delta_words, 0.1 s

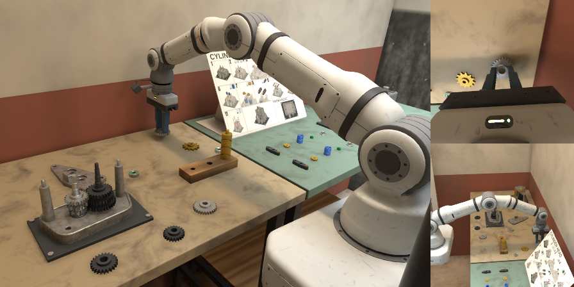R -149 456 1085, 0 100 0, -66 0 75, 26. Base. Camera 496, 2 42 91, 100 -6 0

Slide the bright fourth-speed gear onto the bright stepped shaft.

R left 12 up 17 near 47 cw 1 close 10 B500500500
